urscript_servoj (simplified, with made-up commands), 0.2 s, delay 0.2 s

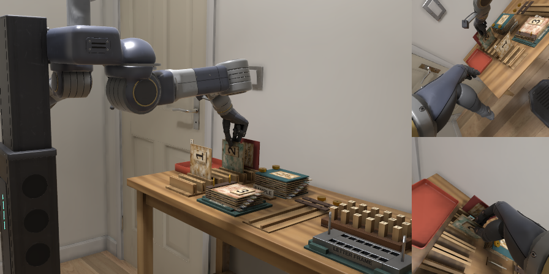R joints -4 94 -103 58 66 -63 67, 623 82 134, 0 0 -100, 100 7 0, 0, tips 16 39 124, 25 54 125, 9 54 125, -9 34 65, -21 40 52. L joints 88 79 -46 131 98 -103 27, 307 277 259, -12 0 -99, -96 24 12, 96, tips 15 12 123, 21 -106 124, 4 -106 125, -13 -107 122, -28 -104 102. Torso joints 568. Base. Camera -396 -1170 443, 57 80 -18, 81 -58 2
right: servoj([-0.0645, 1.6490, -1.7906, 1.0145, 1.1596, -1.1081, 1.1694])
right: rq_move(255)
right: set_thumb([0.016, 0.039, 0.124])
right: set_index([0.025, 0.054, 0.125])
right: set_middle([0.009, 0.054, 0.125])
right: set_ring([-0.009, 0.034, 0.065])
right: set_little([-0.021, 0.040, 0.052])
left: servoj([1.5317, 1.3832, -0.7950, 2.2827, 1.7152, -1.7933, 0.4756])
left: rq_move(0)
left: set_thumb([0.015, 0.012, 0.123])
left: set_index([0.021, -0.106, 0.124])
left: set_middle([0.004, -0.106, 0.125])
left: set_ring([-0.013, -0.107, 0.122])
left: set_little([-0.028, -0.104, 0.102])
set_torso([0.568])
set_base([0.000, 0.000, 0.0000])

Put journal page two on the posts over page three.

right: servoj([-0.0591, 1.6768, -1.7646, 1.0231, 1.1748, -1.1387, 1.1517])
right: set_thumb([0.019, 0.067, 0.110])
right: set_index([0.021, 0.040, 0.119])
right: set_middle([0.005, 0.040, 0.117])
left: servoj([1.5322, 1.3834, -0.7940, 2.2836, 1.7161, -1.7936, 0.4761])
set_base([0.000, 0.000, -0.0002])
